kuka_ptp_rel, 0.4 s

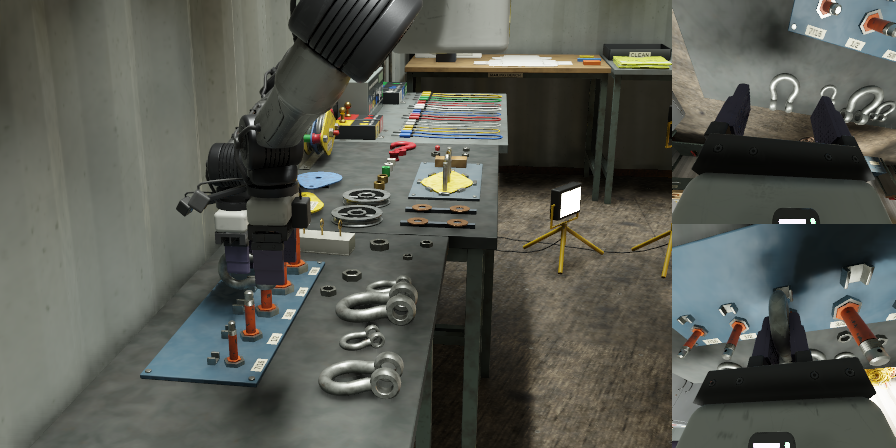R joints 45 0 -94 81 46 -81 90, 343 113 97, 0 0 -100, -5 -100 0, 16. L joints 30 82 -83 134 44 -61 64, 225 363 193, 0 0 -100, 0 -100 0, 76. Torso joints 761. Base. Camera -12 1426 597, 14 -94 -31, -99 -14 -2

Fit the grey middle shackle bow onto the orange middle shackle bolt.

R: PTP_REL {A1 -1.35, A2 -1.15, A3 -1.84, A4 -5.34, A5 -0.54, A6 4.29, A7 -1.52}
R: GRIP(0.0)
L: PTP_REL {A1 -0.03, A2 -0.08, A3 -0.02, A4 -0.10, A5 -0.06, A6 0.04, A7 0.01}
